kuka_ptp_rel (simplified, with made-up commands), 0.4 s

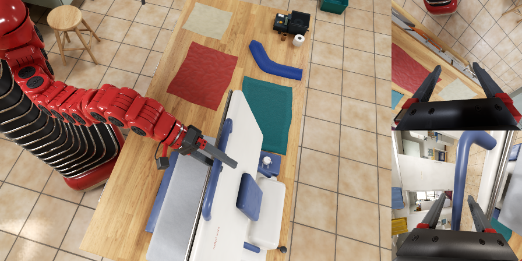R joints 94 33 -18 9 8 -23 -94, 477 -866 1453, 55 -72 -43, -30 31 -90, 56. L joints 52 35 -34 3 14 -36 19, 655 168 1175, 0 0 -100, 0 100 0, 80. Torso joints 840. Camera 292 -1001 2096, 24 36 -90, 87 -49 3

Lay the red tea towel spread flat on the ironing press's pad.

R: PTP_REL {A1 0.51, A2 -0.57, A3 -0.45, A4 1.14, A5 -1.04, A6 -1.05, A7 0.13}
